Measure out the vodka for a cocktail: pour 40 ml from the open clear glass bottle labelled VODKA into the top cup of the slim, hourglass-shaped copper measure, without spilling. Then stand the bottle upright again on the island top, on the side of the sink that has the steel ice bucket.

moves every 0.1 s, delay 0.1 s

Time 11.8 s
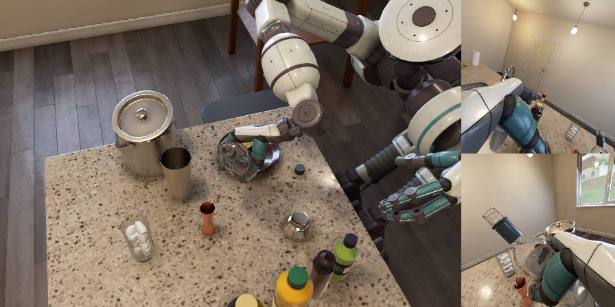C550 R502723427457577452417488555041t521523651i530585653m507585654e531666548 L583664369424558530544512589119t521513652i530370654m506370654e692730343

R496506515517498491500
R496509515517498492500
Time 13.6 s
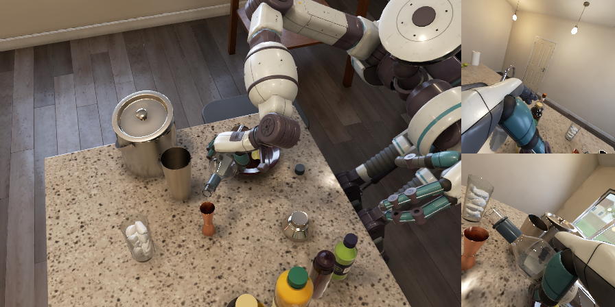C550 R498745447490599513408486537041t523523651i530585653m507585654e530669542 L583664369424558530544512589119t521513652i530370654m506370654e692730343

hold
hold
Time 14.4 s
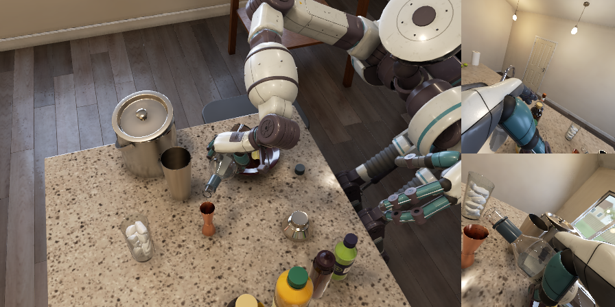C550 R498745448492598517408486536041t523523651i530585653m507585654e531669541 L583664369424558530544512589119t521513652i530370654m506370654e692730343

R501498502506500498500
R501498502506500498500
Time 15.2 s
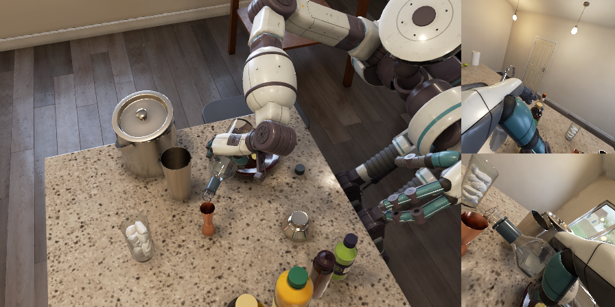C550 R498744450497595531407486534041t522523651i530585653m507585654e533668535 L583664369424558530544512589119t521513652i530370654m506370654e692730343

R500494500503500499500
R500494500503500499500
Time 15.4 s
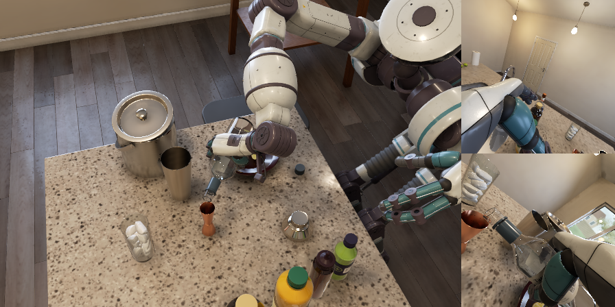C550 R498743450498594533407486534041t522523651i530585653m507585654e533668534 L583664369424558530544512589119t521513652i530370654m506370654e692730343

R500494500503500499500
R501495500502500499500
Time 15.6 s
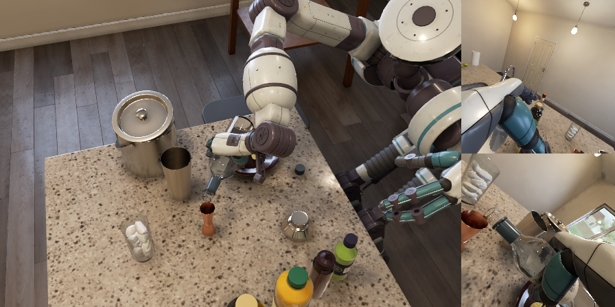C550 R498742450498594535407486533041t522523651i530585653m507585654e533667533 L583664369424558530544512589119t521513652i530370654m506370654e692730343

R501496500
R500497500501500499500
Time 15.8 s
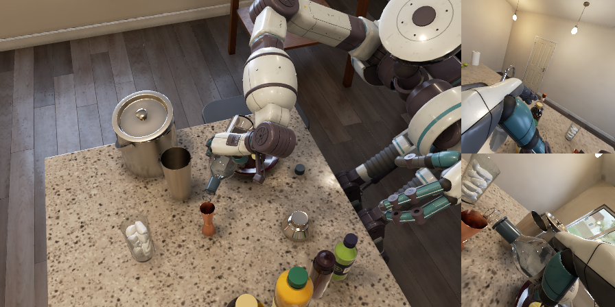C550 R498742450499593536407486533041t522523651i530585653m507585654e533667533 L583664369424558530544512589119t521513652i530370654m506370654e692730343

R500497500
R501497500501500500500
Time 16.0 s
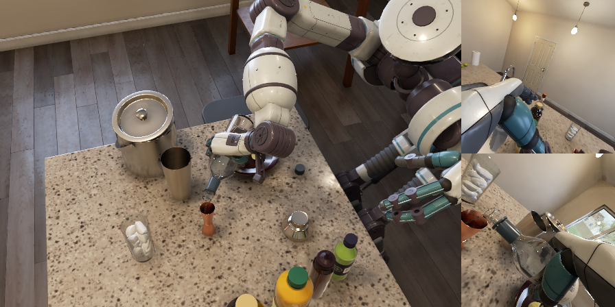C550 R498741450500593537407486533041t522523651i530585653m507585654e534667533 L583664369424558530544512589119t521513652i530370654m506370654e692730343

hold
hold
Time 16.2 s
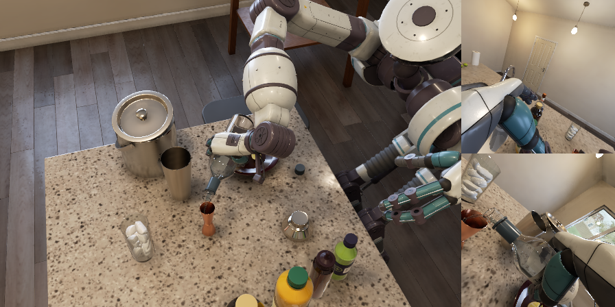C550 R498741450499593537407486533041t522523651i530585653m507585654e534667532 L583664369424558530544512589119t521513652i530370654m506370654e692730343

hold
Rt501529494i499482496
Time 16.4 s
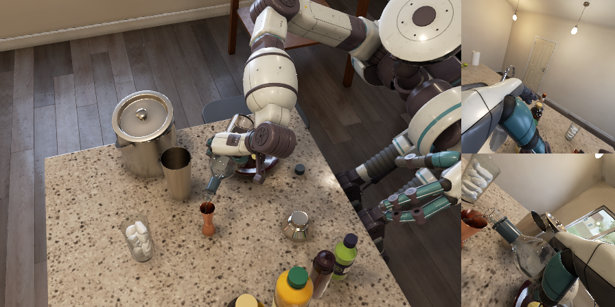C550 R499741450499593537407486533041t522523651i530585653m507585654e534667532 L583664369424558530544512589119t521513652i530370654m506370654e692730343

hold
hold
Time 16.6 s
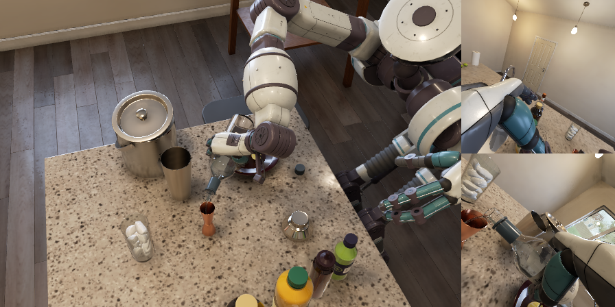C550 R498741450499593537407486533041t522523651i530585652m507585654e534667532 L583664369424558530544512589119t521513652i530370654m506370654e692730343

hold
R500498500
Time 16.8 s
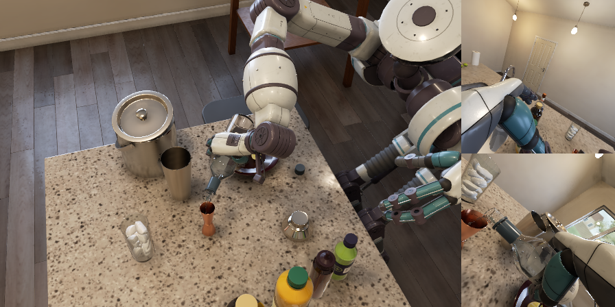C550 R499741450499593537407486533041t522523651i530585652m507585654e534667532 L583664369424558530544512589119t521513652i530370654m506370654e692730343

hold
hold
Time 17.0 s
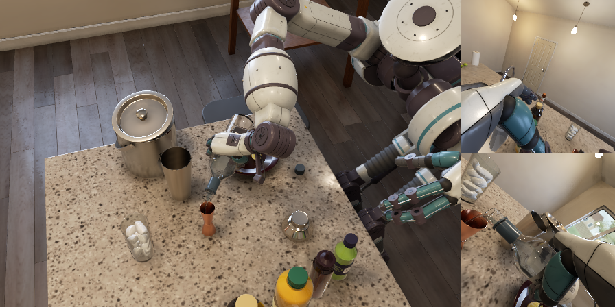C550 R498741450499593537407486533041t522523651i530585652m507585654e534667532 L583664369424558530544512589119t521513652i530370654m506370654e692730343

hold
Rm500484492
